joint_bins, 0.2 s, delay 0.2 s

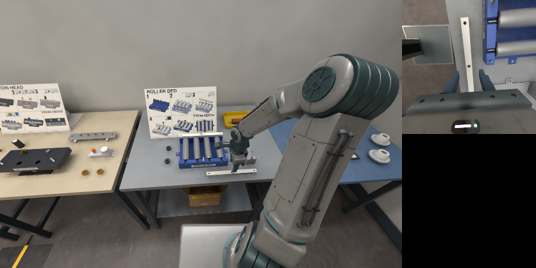R joints 32 26 35 132 -30 30 -67, 428 -10 82, 1 0 -100, 100 7 1, 46. Torso joints 533. Base. Camera 4 149 726, 70 0 -71, -1 -100 0

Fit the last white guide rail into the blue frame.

128 128 128 127 128 128 128 108 128 128 128 128
